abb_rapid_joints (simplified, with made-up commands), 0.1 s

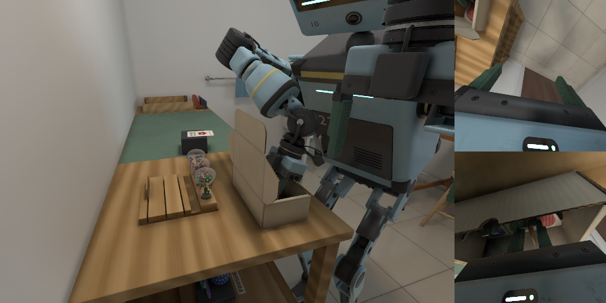R joints 141 1 -121 114 79 -67 130, 430 -1 38, 36 -10 -93, 28 96 0, 24. L joints 127 43 -69 88 -85 116 -133, 540 278 268, 0 0 -100, 0 100 0, 110. Torso joints 367. Base. Camera 809 366 375, -51 -77 -38, -84 55 0
T_ROB_R: MoveAbsJ [141.2,1.0,-120.9,114.1,79.1,-67.5,130.2], v10, fine, tool0;
T_ROB_R: g_MoveTo 24.2;
T_ROB_L: MoveAbsJ [127.1,43.1,-69.5,88.0,-85.1,115.5,-133.0], v10, fine, tool0;
T_ROB_L: g_MoveTo 110.0;
Set_torso [367.3];
Set_base [0.0,0.0,0.0];

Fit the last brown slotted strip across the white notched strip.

T_ROB_R: MoveAbsJ [141.9,1.4,-120.2,114.6,79.8,-67.9,130.0], v30, fine, tool0;
Set_base [0.0,-0.1,0.0];
